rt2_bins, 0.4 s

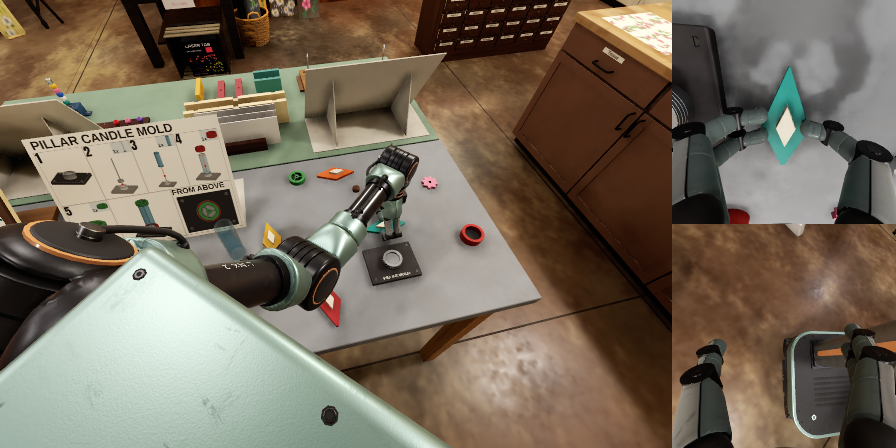R -109 -313 630, -60 16 -78, -2 98 22, 126, tips 0 -75 146, 12 74 147, -12 74 147. L 587 177 858, 0 0 -100, 70 72 0, 31, tips 0 25 129, 12 -23 131, -12 -23 130. Base. Head 32 55. Camera 113 37 1553, 49 30 -82, 53 -85 0

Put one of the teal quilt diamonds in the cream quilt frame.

0 128 128 128 128 128 128 0 128 128 128 128 128 128 128 128 128 128 128 128 128 128 128 213 128 123 128 128 128 127 128 132 128 128 128 128 128 128
